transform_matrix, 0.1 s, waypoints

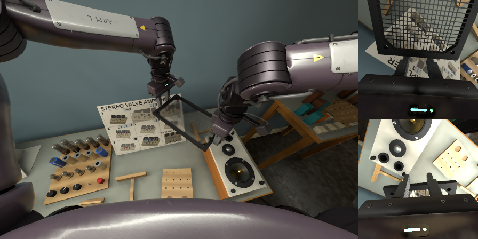R 355 -154 1117, -3 -2 -100, -77 64 1, 36. L 537 66 1120, 0 3 -100, -77 64 2, 36. Base. Head 0 52. Camera 139 -8 1507, 61 0 -79, 0 -100 -1
right matrix: -0.643 -0.766 -0.029 0.355 -0.766 0.643 -0.019 -0.154 0.033 0.010 -0.999 1.117; gripper: 0.036
left matrix: -0.638 -0.770 0.004 0.537 -0.769 0.638 0.029 0.066 -0.025 0.015 -1.000 1.120; gripper: 0.036
base: 0.000 0.000 0.000
head: 0.000 0.906

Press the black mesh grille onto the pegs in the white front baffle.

right matrix: -0.640 -0.768 -0.003 0.356 -0.768 0.640 -0.002 -0.140 0.004 0.001 -1.000 1.123
left matrix: -0.638 -0.770 -0.006 0.525 -0.770 0.638 -0.001 0.061 0.005 0.003 -1.000 1.122
base: -0.055 0.071 -0.109
head: -0.003 0.905
